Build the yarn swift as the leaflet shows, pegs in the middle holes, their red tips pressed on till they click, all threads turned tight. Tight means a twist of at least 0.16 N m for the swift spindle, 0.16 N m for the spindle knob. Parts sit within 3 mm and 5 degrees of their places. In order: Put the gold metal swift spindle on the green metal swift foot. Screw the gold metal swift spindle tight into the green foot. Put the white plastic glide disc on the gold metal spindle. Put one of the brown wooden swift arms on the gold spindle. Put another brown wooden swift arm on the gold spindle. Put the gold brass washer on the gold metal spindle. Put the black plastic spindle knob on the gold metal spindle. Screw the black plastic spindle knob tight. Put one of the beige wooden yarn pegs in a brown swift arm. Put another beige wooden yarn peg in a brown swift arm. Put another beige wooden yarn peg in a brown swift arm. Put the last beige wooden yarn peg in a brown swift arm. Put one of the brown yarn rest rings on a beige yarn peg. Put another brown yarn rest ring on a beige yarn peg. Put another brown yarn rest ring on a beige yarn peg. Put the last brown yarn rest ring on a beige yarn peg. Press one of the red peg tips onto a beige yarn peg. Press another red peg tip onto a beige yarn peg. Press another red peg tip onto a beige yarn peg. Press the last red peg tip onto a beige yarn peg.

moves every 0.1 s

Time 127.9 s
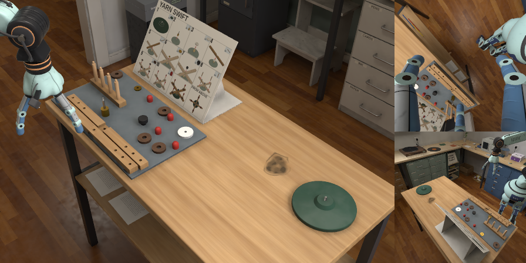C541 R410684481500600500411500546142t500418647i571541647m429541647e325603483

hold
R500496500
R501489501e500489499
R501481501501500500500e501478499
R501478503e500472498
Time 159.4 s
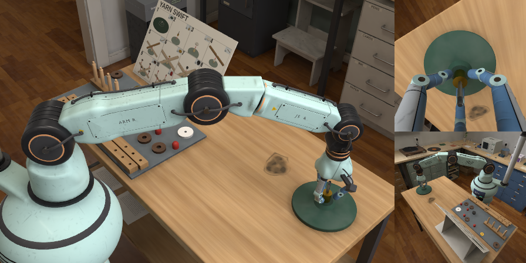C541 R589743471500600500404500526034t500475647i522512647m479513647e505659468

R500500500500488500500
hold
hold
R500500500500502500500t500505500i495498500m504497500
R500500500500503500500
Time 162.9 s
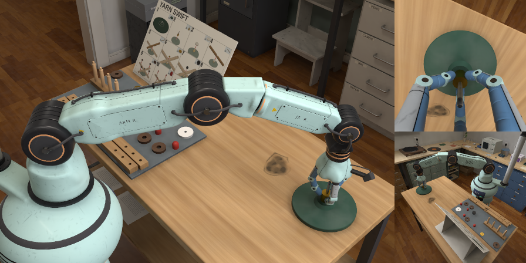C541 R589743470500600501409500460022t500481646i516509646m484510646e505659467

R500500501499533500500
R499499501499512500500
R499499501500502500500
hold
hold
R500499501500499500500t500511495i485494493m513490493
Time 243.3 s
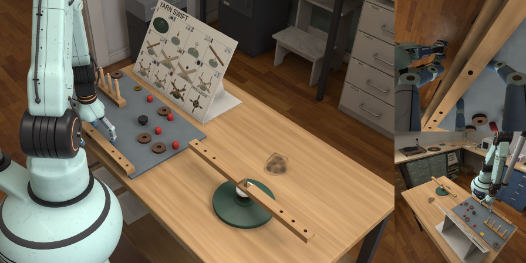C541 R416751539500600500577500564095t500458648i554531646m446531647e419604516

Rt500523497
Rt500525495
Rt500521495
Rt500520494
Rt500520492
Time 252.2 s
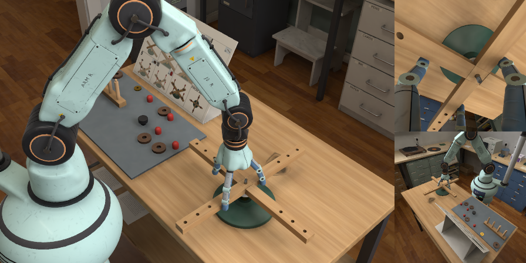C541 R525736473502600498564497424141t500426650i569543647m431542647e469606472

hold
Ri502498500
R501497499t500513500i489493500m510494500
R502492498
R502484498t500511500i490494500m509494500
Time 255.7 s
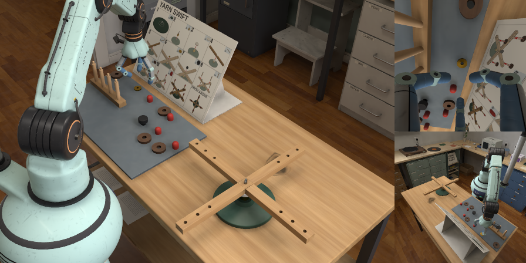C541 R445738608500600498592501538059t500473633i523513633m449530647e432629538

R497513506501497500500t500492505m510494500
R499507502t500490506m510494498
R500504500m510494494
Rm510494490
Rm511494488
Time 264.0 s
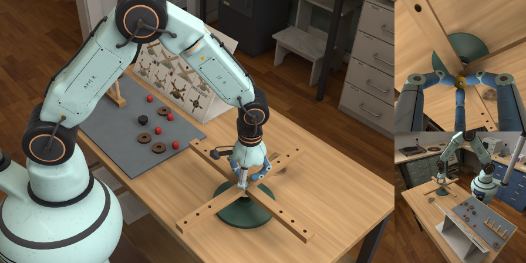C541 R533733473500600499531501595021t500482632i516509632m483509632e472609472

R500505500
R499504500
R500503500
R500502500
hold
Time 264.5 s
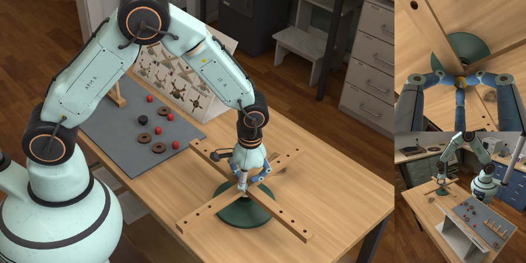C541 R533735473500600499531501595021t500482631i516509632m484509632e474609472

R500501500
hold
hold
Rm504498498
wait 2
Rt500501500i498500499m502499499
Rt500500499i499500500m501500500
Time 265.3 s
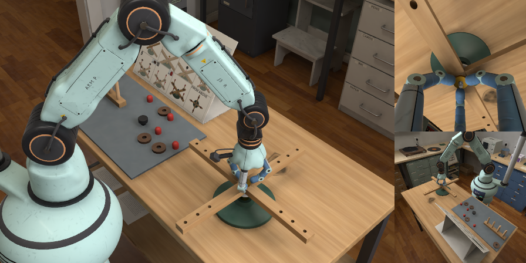C541 R533735473500600499531501595021t500482632i516510632m483509632e474610472

Rt500498500i502501500m498501500
Rt500495500i504502500m496502500
Rt500493501i506503500m494504500
Rt500494501i505503501
hold
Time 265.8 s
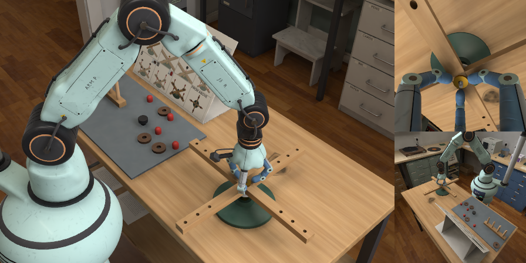C541 R533735473500600499531501595033t500475632i521512632m479513632e474610472

Rm498501500
Ri501501500
hold
Ri501500500
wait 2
R500496500
R500490500
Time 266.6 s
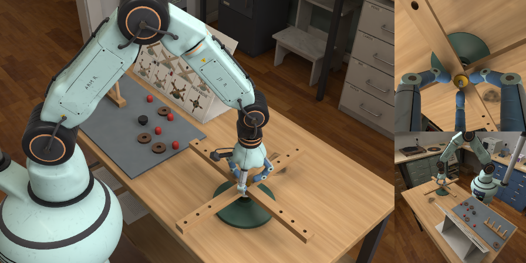C541 R533734473500600499531501595037t500473633i523513632m477514632e473609472

R500484500
R500480500
R500483500
R500489500
hold
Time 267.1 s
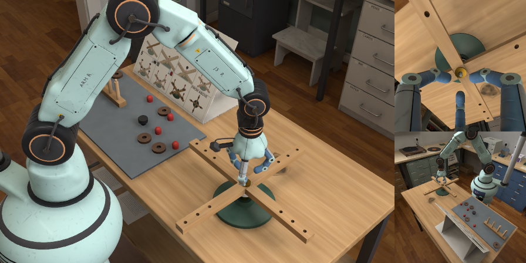C541 R533726473500600499531501595037t500473633i523513632m477514632e469606471

R500499500
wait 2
Rt500498502i502501502m498501502
Rt500486510i512507510m488507510
Rt500469515i529517516m471517516
Rt500458512i539522512m462522512
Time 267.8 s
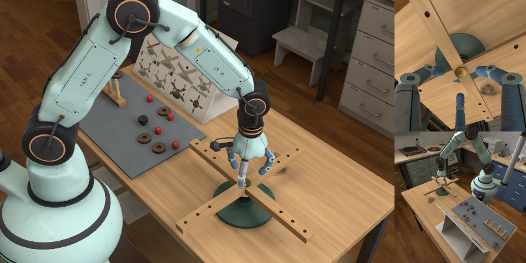C541 R533726473500600499531501595067t500458643i536521643m464521643e469606471

Rt500464504i534520504m466519504
Rt500476499i521512498m479512498
Rt500488498
hold
Rt500497499
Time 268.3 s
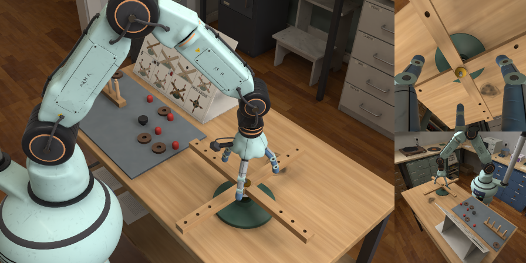C541 R533726473500600499531501595142t500419647i571540647m430541647e469606471

Rt500499500
R499500502t500513500i490494500m511494500
R497500504500499500500t500513500
R492500509500498500500t500510499i491495499m510494500
R486500515500497500500t500506499i491495499m509494499
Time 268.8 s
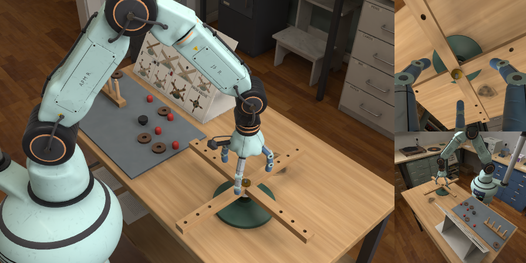C541 R531726476500600499529501596121t500431647i560534647m441534647e467605472

R481500521500496500500t500506500i490495500m510494500
R475500527500495500500t500506500i489494500m510494500
R472500531501493500500t500506500i489494500m511494500
R469501533501492500500t500507500i490494500m511494500
R468501534500491500500t500508500i490494500m511494500
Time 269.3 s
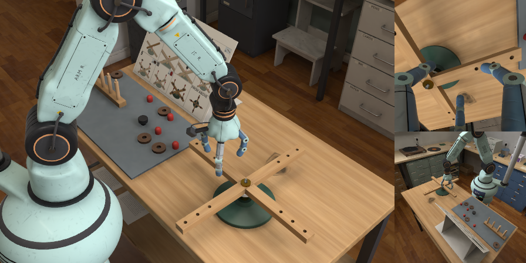C541 R516726492501600499517501599089t500441647i544525647m457525647e459600478

R469500535500491500500t500509500i490494500m510494500
R468500535501491501500t500509500i490494500m510494500
R468501534501490501500t500509500i490494500m510494500
R469501534500491501500t500511500i491495500m504498500
R469501534500491501500t500512500i495497500m504498500
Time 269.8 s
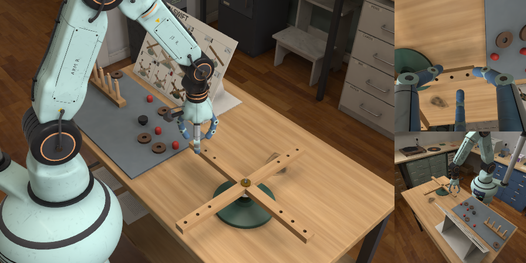C541 R500727509501600499501501600061t500455647i530518647m470517647e450597485

R468501535501490500500t500512500i497498500m503498500
R468500535501490500500t500502499i497498499m504498499
R469500535501491501500t500504499i492495498m509495498
R469501534500491501500i498499500m501499500
R469501534500490501500t500506499i496498499m504498499
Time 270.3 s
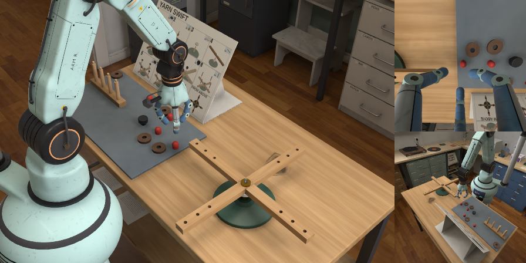C541 R482727528501600499483501599043t500465646i524513646m476514646e442597491

R468501535501490501500t500503501i504502501m496502501
R468501535501491501500m497502501
R469502534501491501500t500500501
R470503534501491501500
R470506534501491500500
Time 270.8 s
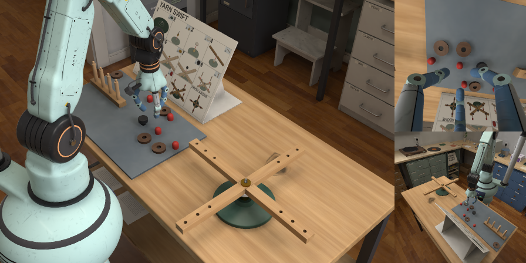C541 R463728549501600499464501593046t500468647i527515646m473516647e437598500

R473509530500491500500
R477512525500493501500
R483515519501494501500
R490516512501495501500
R495513506501497500500
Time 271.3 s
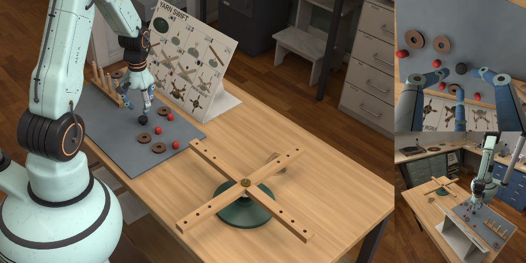C541 R453736559501600499453501588046t500468647i527515646m473516647e435603510

R498509503501498500500
R499505501
R500503500
hold
hold
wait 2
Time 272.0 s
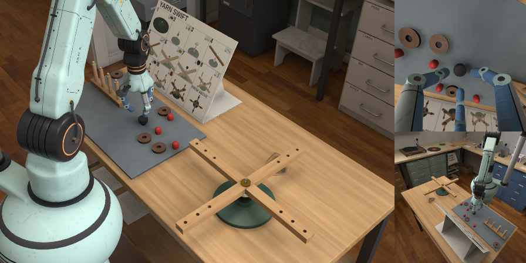C541 R453738560501600500452500588046t500468647i527515646m473516647e435605512

hold
hold
R500506500
R501512500
R501519500
R501523501
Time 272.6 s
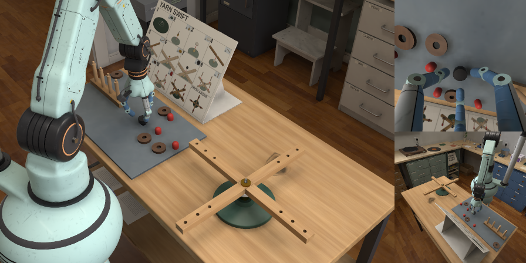C541 R453744560501600500452500588046t500468647i527515646m473516647e437607515

R500520500
R500512500
R500505500
R500501500
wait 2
Rt500507500i495498500m505497500
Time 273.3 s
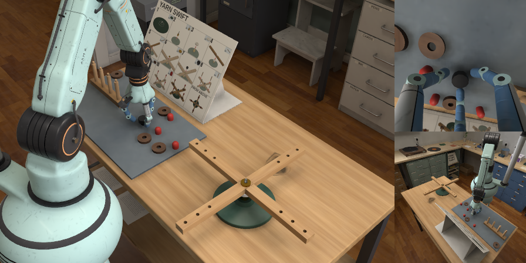C541 R453749560501600500452500588046t500468647i527515646m473516647e438611519

Rt500513500i490494500m510494500
Ri490494500m510494500
Rt500504498i495497498m505497498
Rt500508496i489494495m511494495
Rt500513494i483491491m517490491
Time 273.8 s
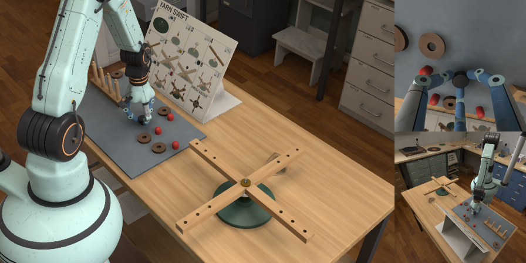C541 R453749560501600500452500588029t500478646i520511646m480511646e438611519

Rt500514494i483491491m518490491
R500501500
R500502500m517490491
hold
hold
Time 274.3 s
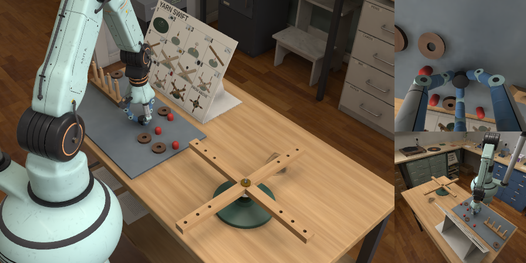C541 R453749560501600500452500588027t500479646i519511646m481511646e439611520

R500494500
R501487499
R507477493500499500500
R515470484500497500500
R526470472500495500500
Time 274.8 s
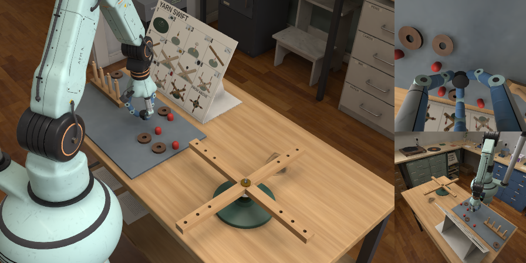C541 R457740557501600501450500587027t500479646i519511646m481511646e438605512

R534474462500493500500
R539480457500491500500
R541484455499489500500
R541487455499488500500
R541488455499488499500
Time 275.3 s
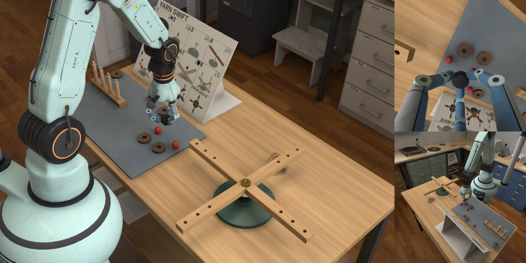C541 R475729536500600501437499578027t500479646i519511646m481511646e442597494

R542488454499487499500
R542488453499487500500
R542488453499487500500
R542488455499487499500
R542488455499487499500
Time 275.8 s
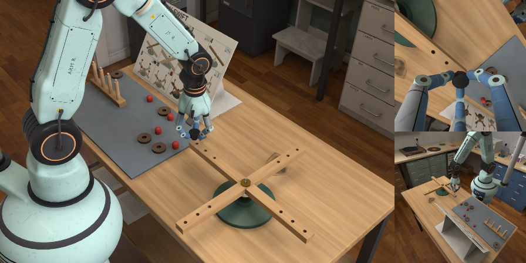C541 R500722509500600501419499559027t500479646i519511646m481511646e447596483

R542488454499487499500
R543488454499487499500
R543490454499487499500
R541494456499488500500
R538499459499489500500
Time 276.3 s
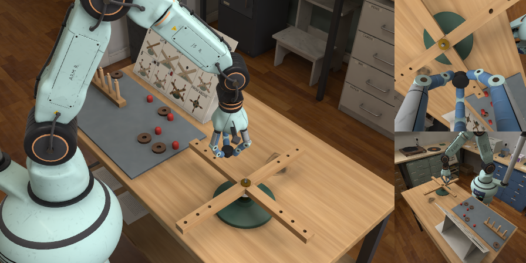C541 R523716484500600501407499538027t500479646i519511646m481511646e457599474

R531507467499490499500
R522513476499492499500
R512514487499495499500
R505511495499497499500
R501506499
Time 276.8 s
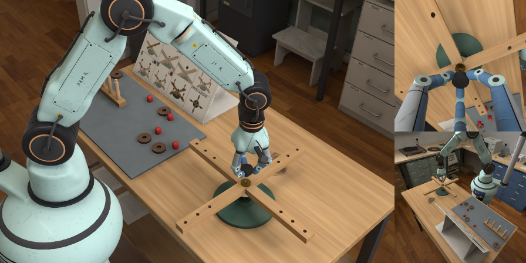C541 R533721473500600500403500525027t500479646i519511646m481511646e466604471

R500503500
hold
hold
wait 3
R500503500
R500506500
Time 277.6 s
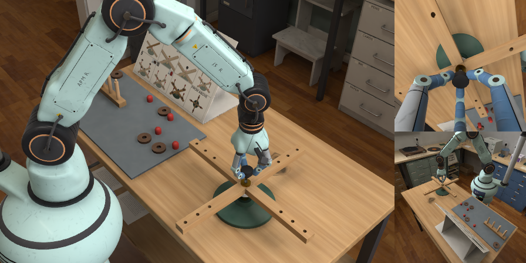C541 R533723473501600500403501525027t500479646i519511646m481511646e467604471

R500508501
R500508501
R500506500
R500505500i484490492
hold
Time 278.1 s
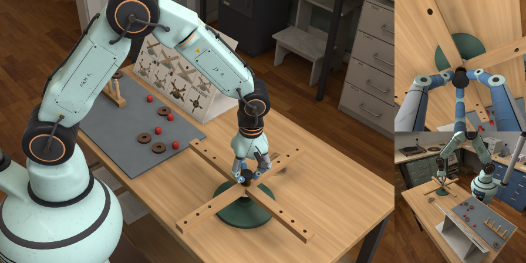C541 R534726473501600500403501525027t500479646i519511646m481511646e469606471

hold
hold
R500501500500503500500
R500501500500507500500
R500501500500517500500
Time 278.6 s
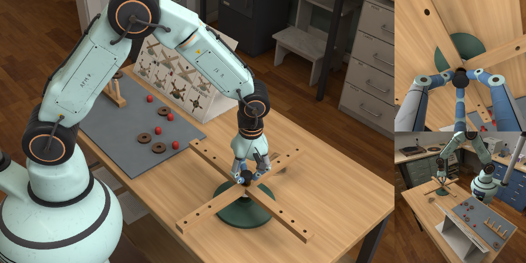C541 R534727473501600500405501530027t500479646i520510646m481511646e469606471

R500501499500529500500
R500501499500542500500
R500501500500551500500
R499501500500555500500
R499501500500556500500
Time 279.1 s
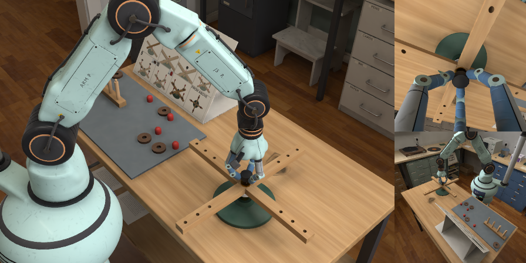C541 R533727473501600500456501590027t500479646i520510646m482511646e469606471

R499501500500556500500i482492491m516489491
R499501500500556500500
R499501500500555500500
R500501500500556500500
R500501500500557500500
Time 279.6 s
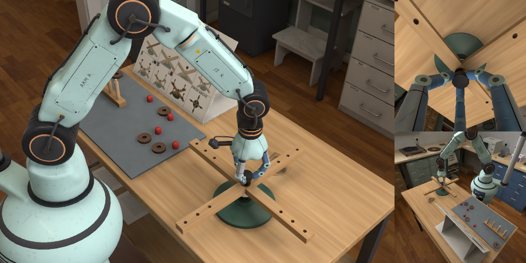C541 R533727473501600499547500588027t500479646i519511646m481511646e469606471

R499501500500556500500
R500501501500556500500
R500501501500556500500
R500501501500556500500
R500501501500556500500
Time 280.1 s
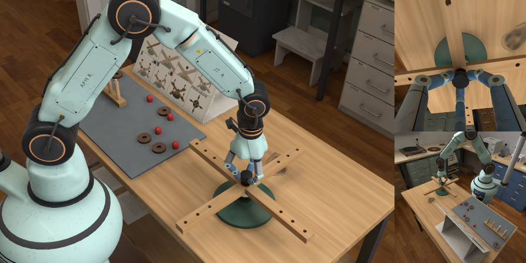C541 R533727473500600499600500491027t500479646i519511646m481511646e469606471

R500501500500556500500
R500501500500556500500
R500501501500557500500
R501501501500556500500
R501501500500556500500
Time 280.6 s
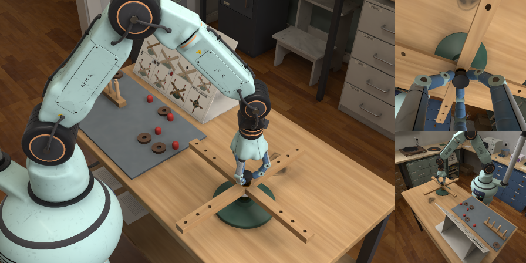C541 R533727473499600500540500408027t500479646i519511646m481511646e470606471

R500501500500556500500
R500501500500556500500
R501501500499556500500
R501501500499556500500
R500501500500556500500
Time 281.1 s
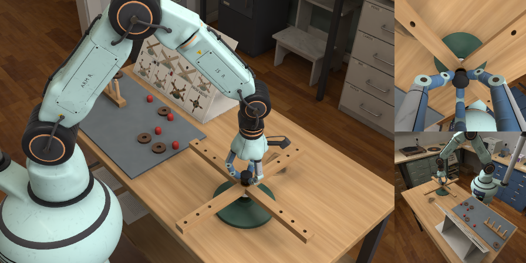C541 R533727473499600500448500414027t500479646i519511646m481511646e470606471

R500501500500556500500
R500501500500552500500
R500501500500532500500
R500501500500511500500
hold
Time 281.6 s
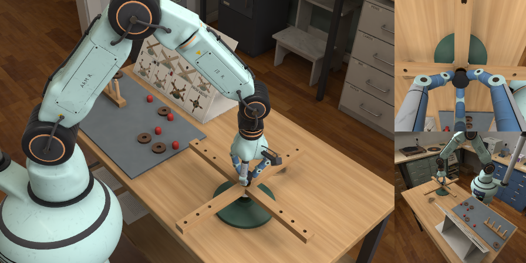C541 R533727473500600501402500480027t500479646i519510646m481511646e469606471

hold
Rt500509496i487493494m512491494
R500501500500496500500t500503499i495498498m504497498
R500501500500488500500t500499500i501501500m499501500
R500501500500478500500t500497500i503502500m498502500
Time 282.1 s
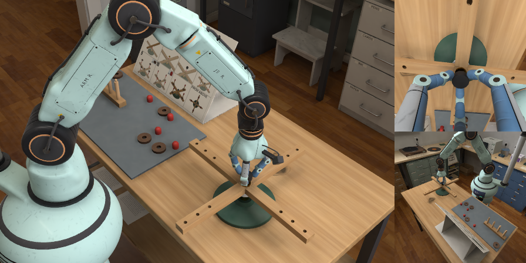C541 R533727473500600501405500468030t500478646i520512646m479511646e469606471

R500501500500463500500t500496500i504502500m497503500
R500501500500449500500i503501500
R500500500500443500500t500497500i501500500m498501500
R500500500500442500500i501500500
R500500500500442500500t500498500i501501500m499500500
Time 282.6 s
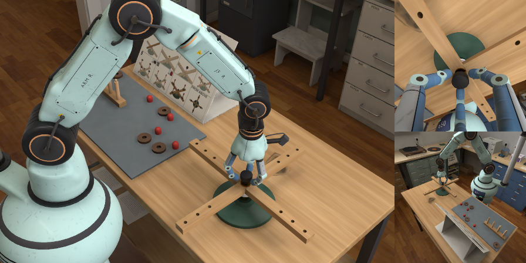C541 R533728473500600500463500407037t500473646i524513646m477514646e470606471

R500500500501443500500
R500500500501443500500
R500500500500443500500
R500500500500442500500
R500500500500443500500
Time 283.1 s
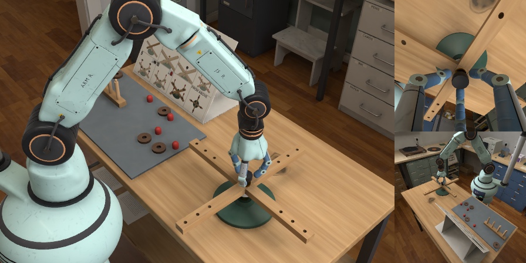C541 R533728473500600500566500425039t500472646i524514646m476514646e470606471

R500500500500443500500
R500500500500442501500
R500500500500442501500
R500500500501442500500
R500500500501442500500
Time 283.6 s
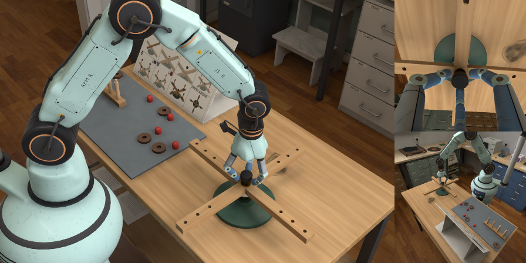C541 R533728473500600500594500534039t500472646i524514646m476514646e470606471

R500500500500443500500
R500500500500442500500
R500500500500442500500
R500500500500443500500
R500500500500442500500
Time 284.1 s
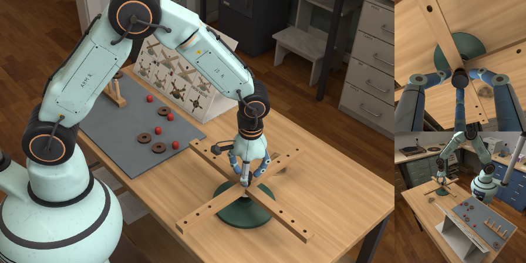C541 R533728473501600500512500599039t500472646i524514646m476514646e469606471

R500500500500443500500
R500500500500443500500
R500500500500442500500
R500500500500442500500
R500500500500443500500
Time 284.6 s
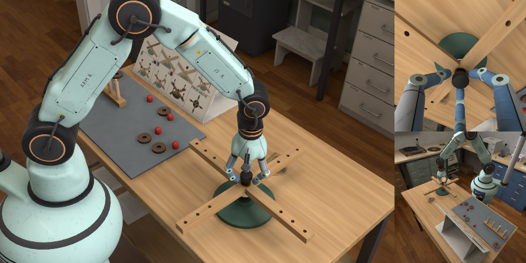C541 R533728473501600500424500565039t500472646i524514646m476514646e469606471

R500500500500447500500
R500500500500467500500
R500500500500488500500
hold
hold
R500500500500501500500t500505500i496498500m504498500
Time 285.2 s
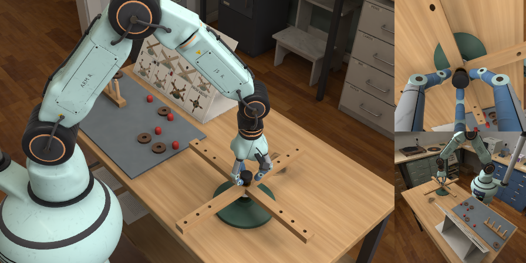C541 R533728473501600500402501519039t500472646i524514646m476514646e469606471

R500500500500503500500t500510500i492495500
R500500500500505500500t500504500
R499500500500508500500t500502500i499500500m504498500
R499500500500517500500t500499500i501501500m504498500
R500500500500529500500t500505498i494498498m504498498
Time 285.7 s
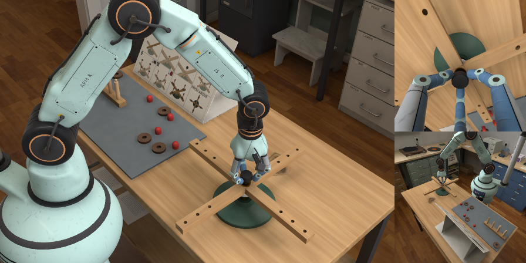C541 R533727473501600500404501530031t500477647i521511647m480512647e469606471

R500501500500542500500t500510496i488493495m508494495
R500501500500551500500t500512496i487493495m509492495
R500500500500556500500t500512495i487492493m510491494
R500500500500557500500t500514495i485491493m512490494
R500500500500557500500t500515493i484489491m514489492
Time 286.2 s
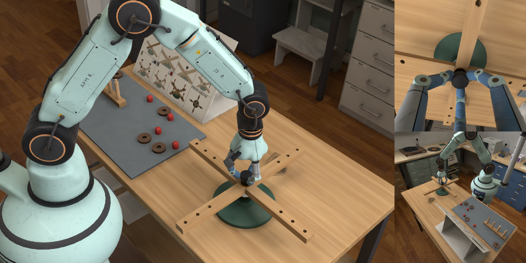C541 R533728473501600500472500596027t500478647i519511646m481512646e469606471

R500500500500556500500t500516493i482488491m516488491
R500500500500557500500
R500500500500557500500
R500500500500556500500i483488490
R500500500500556500500
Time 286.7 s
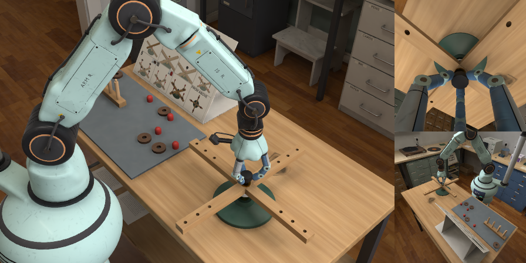C541 R533728473500600500572500570027t500478646i518511646m481511646e469606471

R500500500500556500500
R500500500500557500500
R500500500500557500500
R500500500499556500500
R500500500499556500500
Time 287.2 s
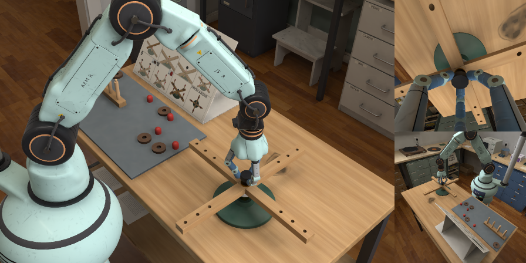C541 R533728473500600499596500471027t500478646i518511646m481511646e470606471

R500500500500556500500i484487490m515487491
R500500500500557500500
R500500500500557500500
R499500500500557500500
R499500500499556500500
